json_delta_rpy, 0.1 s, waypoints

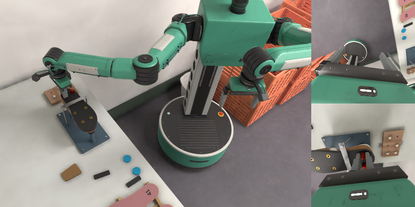R 353 -801 177, 0 -1 -100, -77 -64 0, 16. L 570 -97 386, 0 0 -100, 0 -100 0, 110. Base. Camera 1189 -475 1125, -64 8 -77, 3 100 7

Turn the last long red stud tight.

{"right": {"position": {"x": -1.5, "y": 0.9, "z": -1.2}, "rotation": {"roll": 0.5, "pitch": -0.2, "yaw": -15.0}, "grip": 0.24}, "left": {"position": {"x": 0.4, "y": -0.4, "z": -0.4}, "rotation": {"roll": -0.1, "pitch": -0.1, "yaw": 0.0}}, "base": {"forward": -0.1, "left": 0.0, "turn_left": 0.0}}
